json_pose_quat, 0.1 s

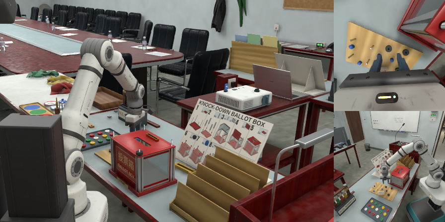R 571 -182 96, 0 0 -100, -93 36 0, 42. Base. Camera -964 -350 755, 95 1 -32, 2 -100 2
{"arm": {"position": [0.571, -0.182, 0.096], "rotation": [0.002, 0.566, -0.824, -0.002], "gripper": 0.042}, "base": [0.000, 0.000, 0.000]}

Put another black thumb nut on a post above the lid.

{"arm": {"position": [0.572, -0.182, 0.065], "rotation": [0.002, 0.591, -0.806, -0.002]}}
